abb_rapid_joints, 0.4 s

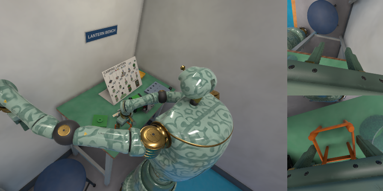R joints 65 -11 -82 83 98 -122 -64, 354 132 66, 0 0 -100, -26 97 0, 105. L joints 96 55 -66 35 116 -128 -52, 521 613 255, 0 0 -100, 97 25 0, 54. Torso joints 326. Base. Camera -72 533 923, 47 -57 -67, -63 -75 20
T_ROB_R: MoveAbsJ [64.8,-10.8,-81.8,82.8,98.1,-122.2,-64.0], vmax, fine, tool0;
T_ROB_R: g_MoveTo 104.6;
T_ROB_L: MoveAbsJ [95.8,54.8,-65.5,35.1,116.3,-128.2,-51.7], vmax, fine, tool0;
T_ROB_L: g_MoveTo 54.3;
Set_torso [326.1];
Set_base [0.0,0.0,0.0];

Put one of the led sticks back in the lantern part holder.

T_ROB_R: MoveAbsJ [65.2,-10.7,-81.7,83.2,98.8,-122.6,-63.5], vmax, fine, tool0;
Set_base [0.0,0.1,0.0];
